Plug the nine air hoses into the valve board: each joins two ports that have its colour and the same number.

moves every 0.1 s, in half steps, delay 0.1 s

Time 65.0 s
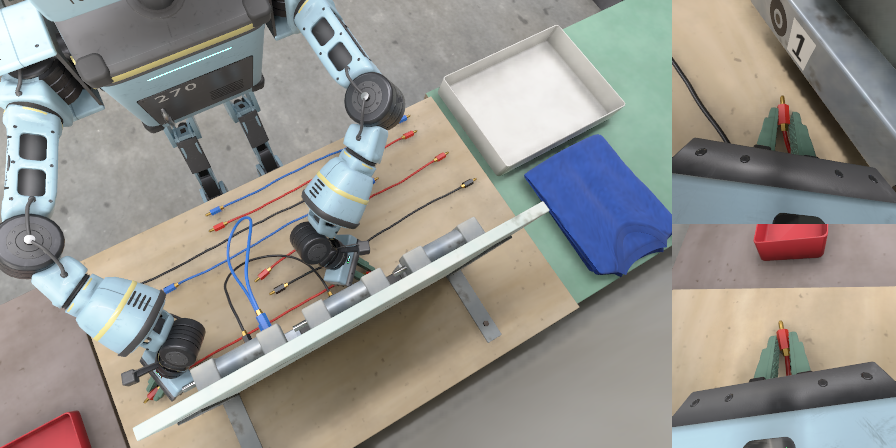C572 R403747237452574453430500571015e374668300 L523747301564574481471500404016e522666370

L508504503501498498493
L509504501503498499493
L508504503503500499493
hold
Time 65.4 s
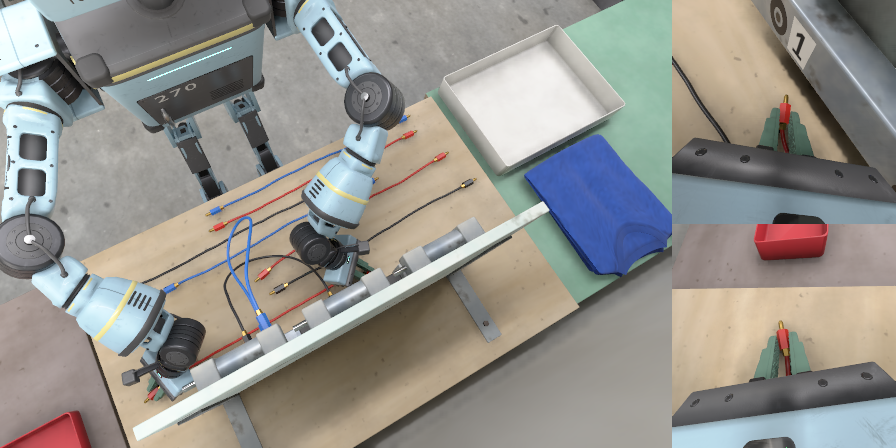C572 R403747237452574453430500571015e374668300 L523747301564575481472500404013e522666370

hold
hold
R505500503
R513496506
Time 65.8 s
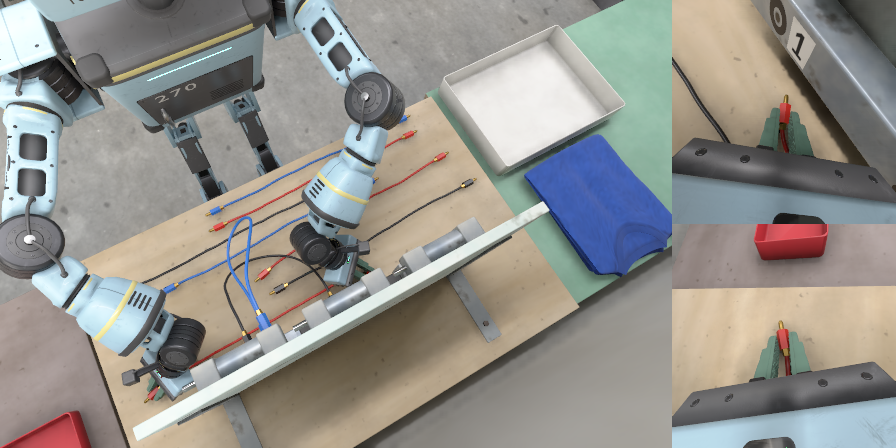C572 R404747237452574453430500571015e375668300 L523747301564575481471500404013e522666370

R509496504
L506504502
L504502500
R500500500 L504502500500500500510
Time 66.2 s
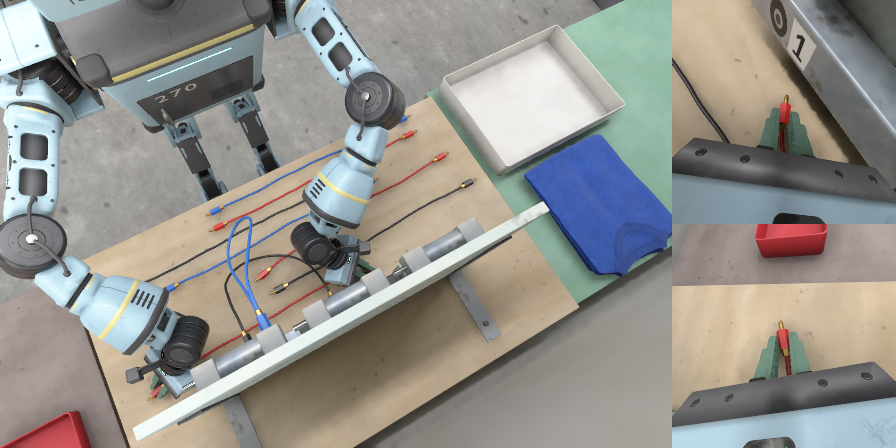C572 R405747238452574453430500571015e375668300 L523747302564575481471500404013e522666370

L504500500500500500505
hold
L500500500
L500502500500500500497
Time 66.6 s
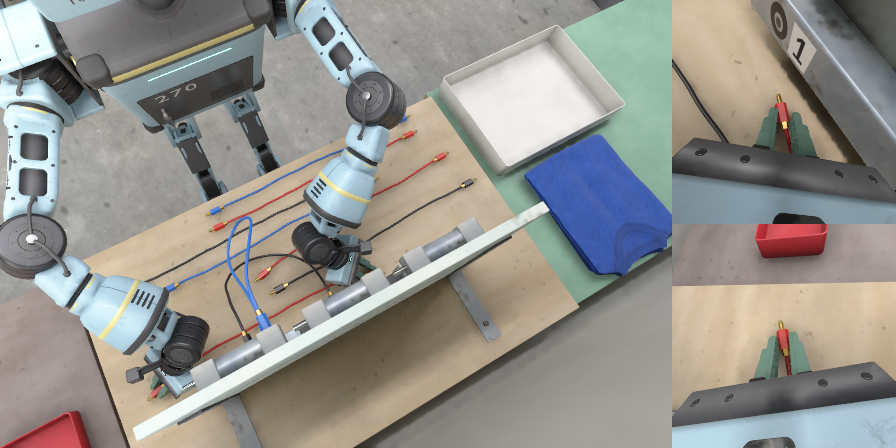C572 R405747238452574453430500571015e375667300 L524747302564574481471500404019e523666371

hold
hold
L506502499
L511504498
L511506498
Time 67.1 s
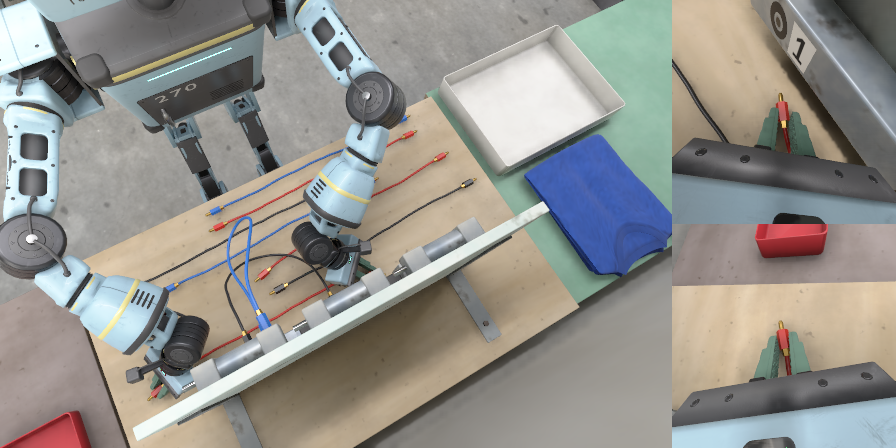C572 R405747238452574453430500571015e375668300 L524747301564574481471500404017e523666371

L507508500
hold
hold
L504508500500498500492
L504508500500498500492
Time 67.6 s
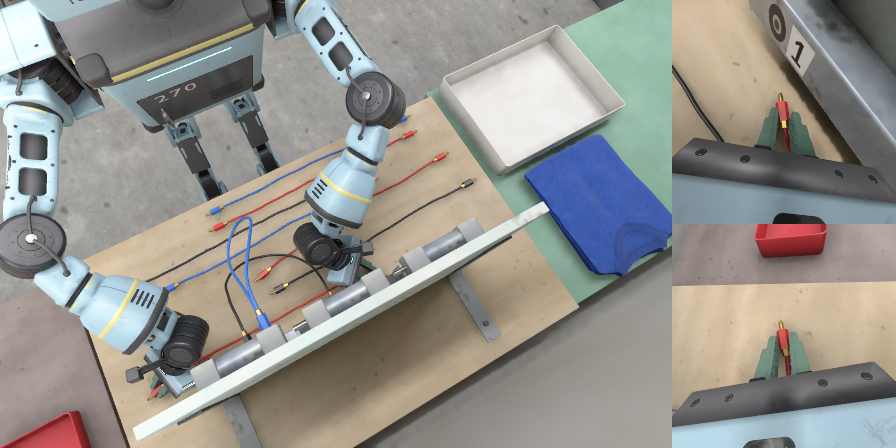C572 R405747238452574453430500571015e375668300 L525747301564574481472500404017e523666371

L504508500502500501492
L506510502502500501493
L506510502502500501493
L506510502502500501493
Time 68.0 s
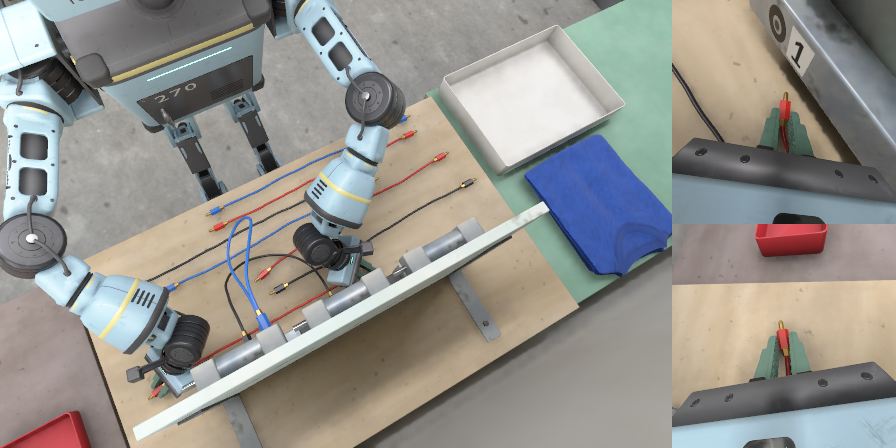C572 R406747238453575453430500571015e375668300 L525747301564574481472499404013e523666370

hold
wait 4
R504500500 L504506505
R509500504 L500502512502498501500
R515500507 L495500523502488501500
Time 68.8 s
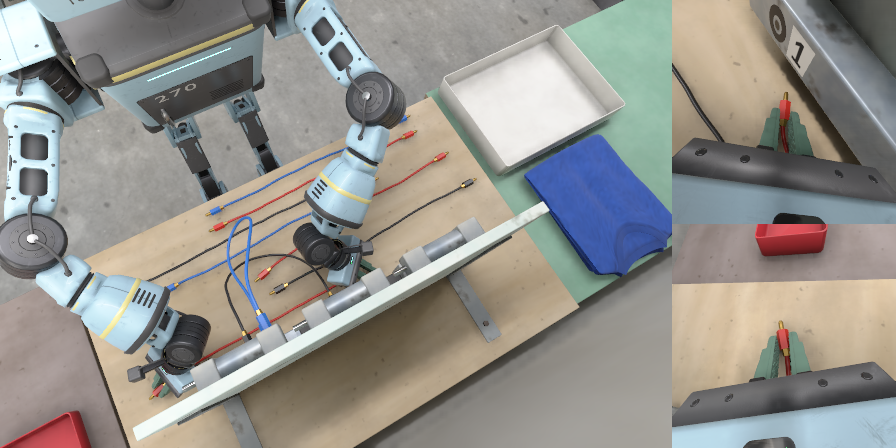C572 R407747239452574453430500571015e376668300 L524747302564575481472500404013e523666371

R515500507 L492496531501480498500
R509500504 L490496534501472498500
R503500502 L487498535500466500500
L488500530500464500500
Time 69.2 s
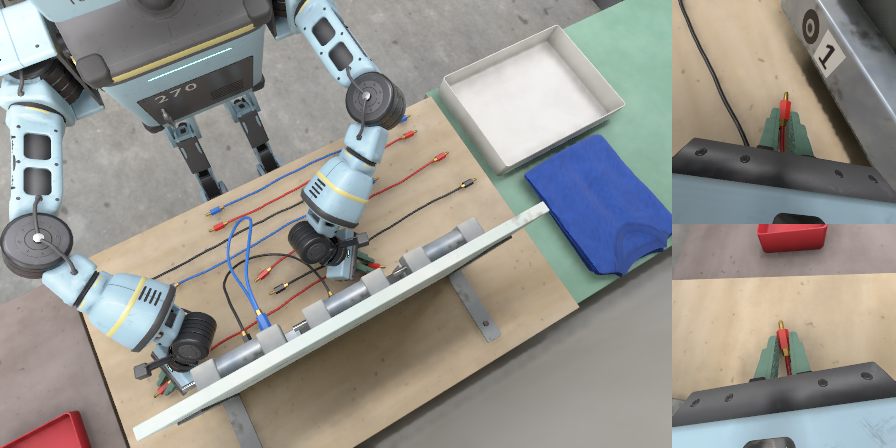C572 R409747240452574453430500571015e378668300 L523746309566575495492500400013e522666370

L489498524500464500500
L490500515500462500500
L492502509500464500500
L491502506500464500500
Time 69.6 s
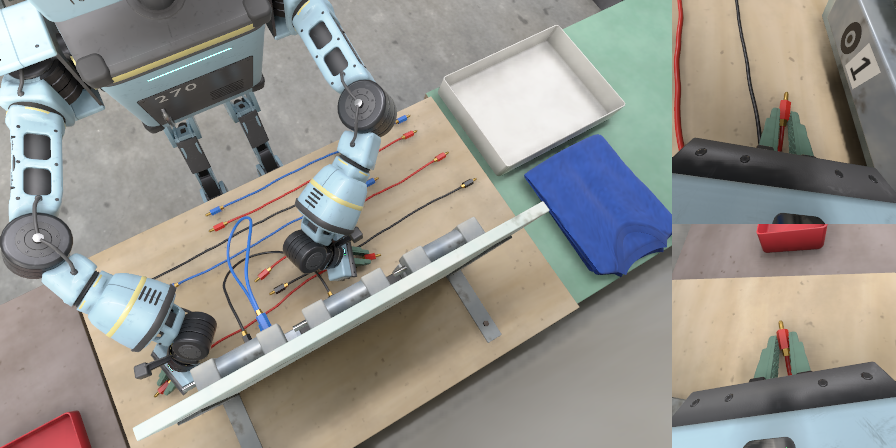C572 R409747240452574453430500571015e378668300 L521746313565574514520500402013e517670367

L491500506500464500500
L494502506500468500500
L495504504500474500500
L496506502500482500500
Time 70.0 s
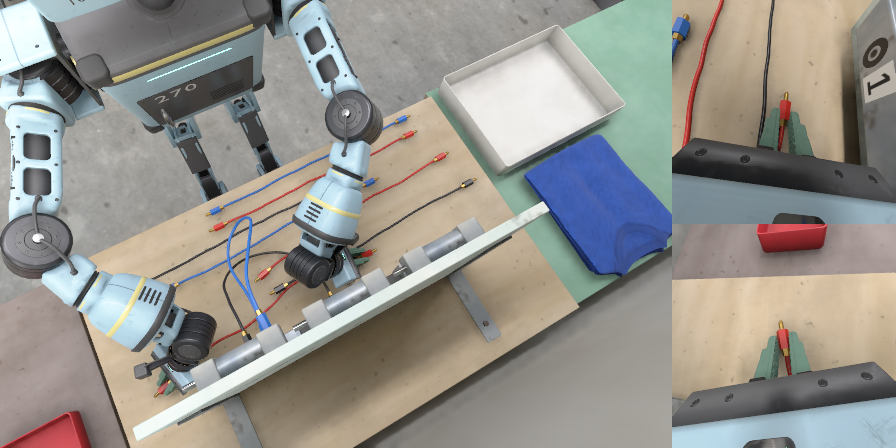C572 R409747240452574453430500571015e378668300 L519747314560574530544500410013e511674365

L497506501
L500506500498498499500
L500506500500500500512
hold
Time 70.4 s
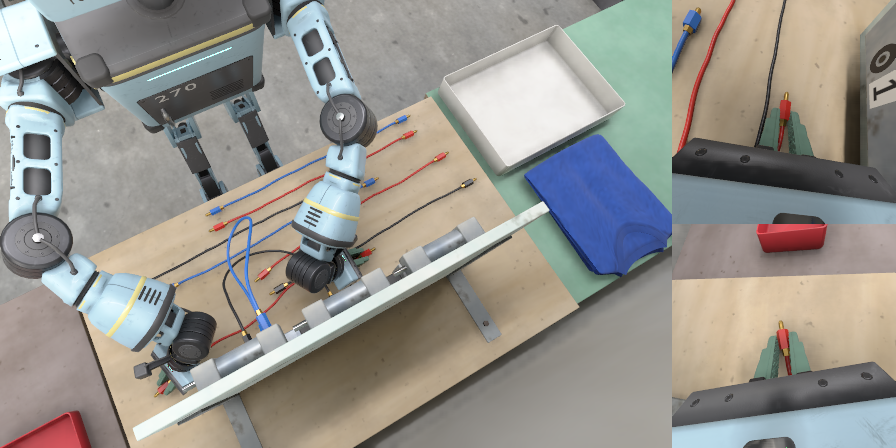C572 R409747240452574453430500571015e378668300 L519747314559574532547500412023e510675365

hold
hold
R500500500 L502500501
L505498503
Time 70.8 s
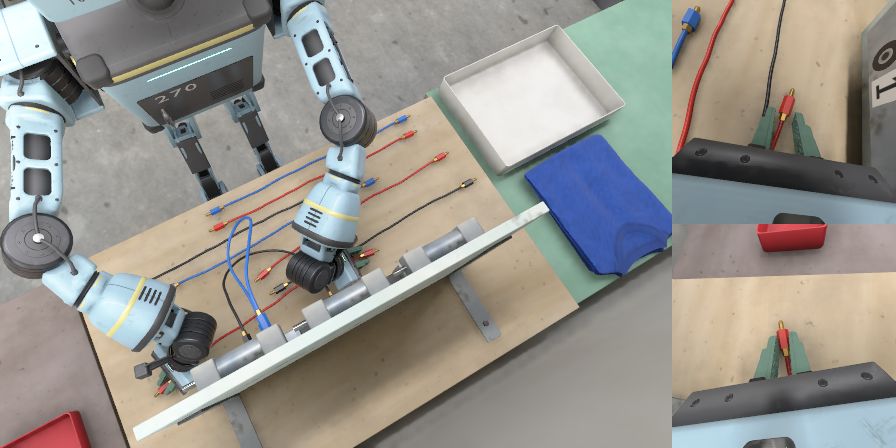C572 R409747240452574453430500571015e378668300 L519748314559574532547500412025e510675365

L508498505
L509502504
L509506504
hold
